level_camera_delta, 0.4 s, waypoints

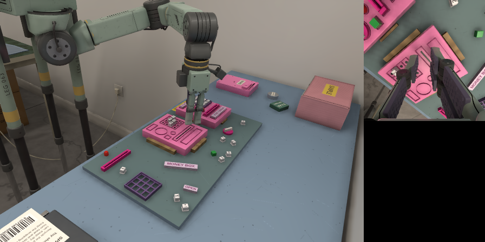R 51 371 642, 0 100 1, 28 1 -96, 19. Base. Camera 451, 3 52 85, 100 -6 0

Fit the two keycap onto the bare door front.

R560500490500584501500
